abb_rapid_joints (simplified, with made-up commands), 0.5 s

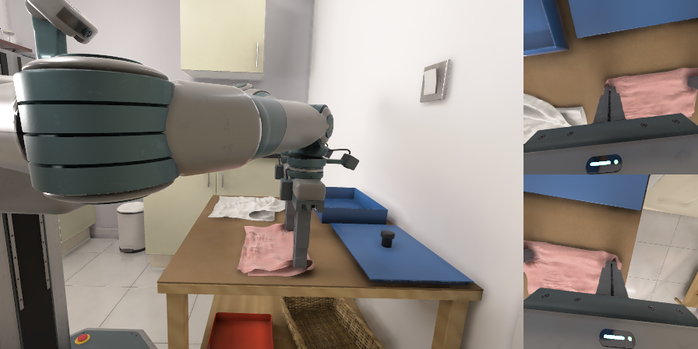R joints 91 37 -89 95 -89 92 -122, 642 -205 23, 0 0 -100, -1 -100 0, 2. L joints 105 9 -111 82 108 -74 68, 644 -15 24, 0 0 -100, 0 -100 0, 2. Torso joints 548. Base. Camera 552 -689 278, 2 98 -18, 100 -1 4
T_ROB_R: MoveAbsJ [91.4,37.3,-88.7,95.2,-88.8,91.9,-121.6], v10, fine, tool0;
T_ROB_R: g_MoveTo 2.0;
T_ROB_L: MoveAbsJ [105.4,9.2,-110.9,82.3,107.7,-74.3,67.7], v10, fine, tool0;
T_ROB_L: g_MoveTo 2.0;
Set_torso [547.7];
Set_base [0.0,0.0,0.0];

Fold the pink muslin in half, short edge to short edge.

T_ROB_R: MoveAbsJ [91.5,37.3,-88.7,95.2,-88.7,91.9,-121.7], v10, fine, tool0;
T_ROB_R: g_MoveTo 40.0;
T_ROB_L: MoveAbsJ [105.4,9.1,-110.8,82.2,107.8,-74.4,67.7], v10, fine, tool0;
T_ROB_L: g_MoveTo 40.0;
Set_base [-0.2,0.0,0.0];
